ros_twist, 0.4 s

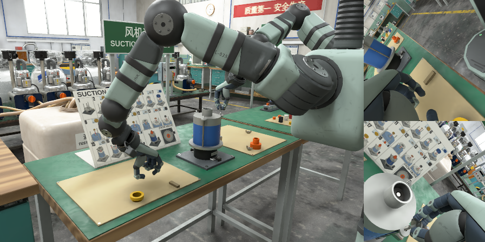R 469 -44 204, 3 -1 -100, 99 -10 3, 6, tips 12 30 104, 20 48 105, 6 49 105, -8 36 47. L 414 351 57, 0 0 -100, 4 100 0, 15, tips 14 -20 90, 14 -59 92, 6 -37 63, -8 -34 55. Base. Camera -164 769 416, 70 -67 -26, -69 -73 1

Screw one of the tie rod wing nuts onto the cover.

right_twist: {linear: {x: -0.003, y: 0.005, z: -0.016}, angular: {x: 0.00, y: 0.00, z: 0.00}}
right_gripper: {position: 0.000}
right_thumb: {thumb_x: 0.000, thumb_y: 0.000, thumb_z: 0.000}
right_index: {index_x: 0.000, index_y: 0.000, index_z: 0.000}
right_middle: {middle_x: 0.000, middle_y: 0.000, middle_z: 0.000}
right_ring: {ring_x: 0.000, ring_y: 0.000, ring_z: 0.000}
left_twist: {linear: {x: 0.000, y: 0.000, z: 0.000}, angular: {x: 0.00, y: 0.00, z: 0.00}}
left_gripper: {position: 0.016}
left_thumb: {thumb_x: 0.000, thumb_y: 0.000, thumb_z: 0.000}
left_index: {index_x: 0.000, index_y: 0.000, index_z: 0.000}
left_middle: {middle_x: 0.000, middle_y: 0.000, middle_z: 0.000}
left_ring: {ring_x: 0.000, ring_y: 0.000, ring_z: 0.000}
cmd_vel: {linear: {x: 0.000, y: 0.000}, angular: {z: 0.000}}
